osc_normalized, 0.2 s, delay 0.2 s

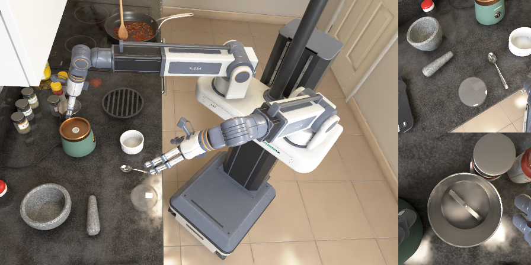R 551 -572 86, 25 -21 -95, -65 -76 0, 108, tips 0 -63 146, 12 62 147, -12 62 147. L 550 -75 272, 37 -62 -69, -93 -24 -29, 126, tips 0 75 145, 12 -74 147, -12 -74 147. Camera 935 250 1033, -54 -31 -78, -64 76 14

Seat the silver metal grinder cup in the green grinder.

[0.004, -0.002, -0.031, 0.000, 0.000, 0.000, -0.51, 0.000, 0.016, 0.001, 0.000, -0.013, 0.001, 0.000, -0.019, 0.001, 0.000, 0.000, 0.000, 0.000, 0.000, 0.000, -1.00, 0.000, 0.000, 0.000, 0.000, 0.000, 0.000, 0.000, 0.000, 0.000]
